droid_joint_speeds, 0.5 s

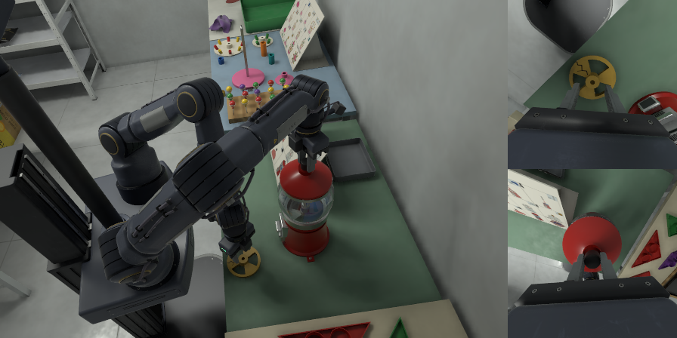R joints -5 41 29 72 -36 83 -158, 530 -85 376, 0 0 -100, 26 -97 0, 29. L joints -41 72 8 102 -48 29 36, 303 -116 68, 0 -1 -100, 82 57 0, 48. Torso joints 581. Base. Camera 299 -638 1050, 11 65 -75, 96 -27 -10

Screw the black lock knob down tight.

[-0.12, -0.04, -0.21, -0.01, 0.12, -0.04, 0.97, 0.60, 0.00, 0.00, 0.00, 0.00, 0.00, 0.00, 0.00, 0.57, 0.000, 0.000, 0.000, 0.000]
